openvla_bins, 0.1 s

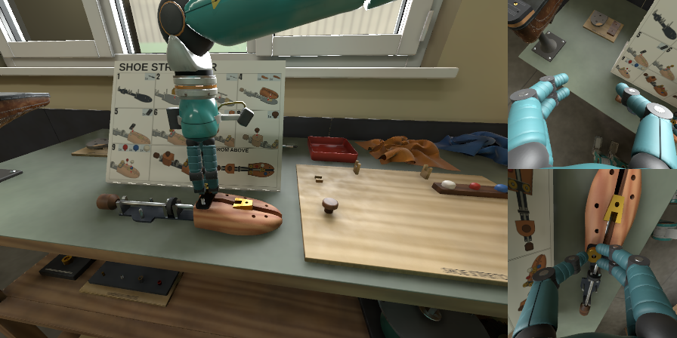R -83 24 357, 0 90 45, 16 44 -88, 10, tips 0 -14 144, 12 13 147, -12 13 146. L -395 -128 231, -23 43 87, 93 -17 33, 69, tips 0 44 145, 12 -43 147, -12 -43 147. Base. Head -7 28. Camera 253, 0 -89 -46

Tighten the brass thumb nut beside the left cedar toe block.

128 128 127 128 165 146 0 128 128 128 128 128 128 128 128 128 128 128 128 128 128 128 141 128 128 128 128 128 128 128 128 128 128 128 128 128 128
